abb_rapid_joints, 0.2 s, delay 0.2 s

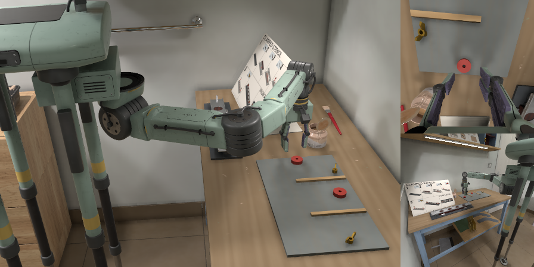R joints 42 94 -85 96 95 -94 -36, 753 56 76, 0 0 -100, -100 0 0, 53. Torso joints 605. Base. Camera 307 -1112 809, 10 87 -49, 99 -14 -4
MoveAbsJ [42.2,94.4,-85.5,96.0,95.0,-94.0,-35.7], vmax, fine, tool0;
g_MoveTo 53.2;
Set_torso [604.7];
Set_base [0.0,0.0,0.0];

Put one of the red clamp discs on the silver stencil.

MoveAbsJ [42.9,92.3,-87.1,95.0,92.4,-92.7,-37.6], vmax, fine, tool0;
